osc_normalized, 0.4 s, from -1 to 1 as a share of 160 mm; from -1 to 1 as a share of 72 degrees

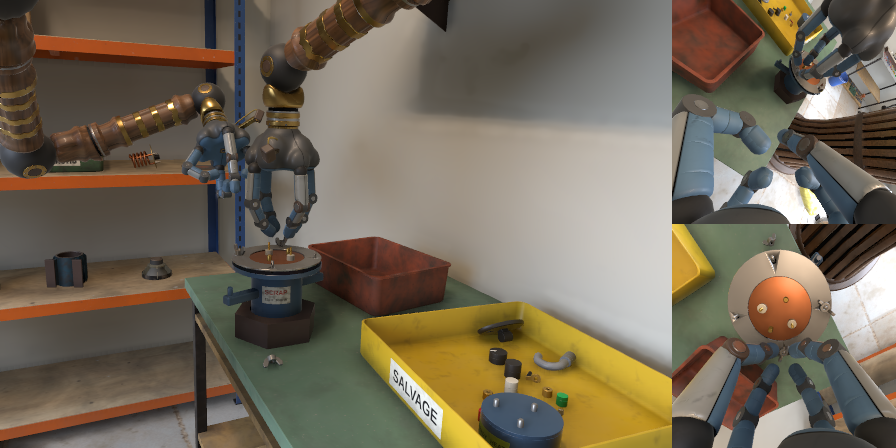R 492 70 178, 0 0 -100, -5 100 0, 27, tips 0 -24 179, 23 0 179, 0 23 179, -23 0 179. L 499 291 219, -11 -76 -65, -10 -64 76, 14, tips 0 0 178, 34 0 132, 0 -34 132, -34 0 132. Base. Camera 16 -762 401, 57 79 -22, 82 -58 4

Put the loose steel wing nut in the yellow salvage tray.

[0.001, 0.000, 0.001, -0.003, 0.001, -0.566, 0.72, 0.000, 0.000, 0.000, 0.000, 0.000, 0.000, 0.000, 0.000, 0.000, 0.000, 0.000, 0.000, 0.000, 0.000, 0.000, 0.000, 0.000, 0.000, 0.86, 0.000, 0.000, 0.000, 0.000, 0.000, 0.000, 0.000, 0.000, 0.000, 0.000, 0.000, 0.000, 0.000, 0.000, 0.000]
